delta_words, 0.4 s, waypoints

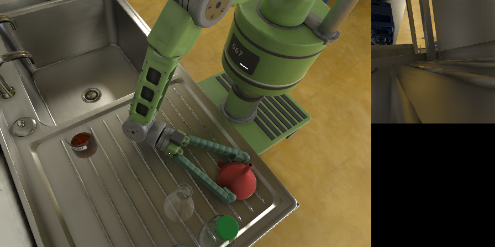R 220 685 247, 90 16 -41, 41 0 91, 110. Camera 1602, 9 85 52, 99 -11 0

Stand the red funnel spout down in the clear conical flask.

R up 6 tipleft 1 close 4
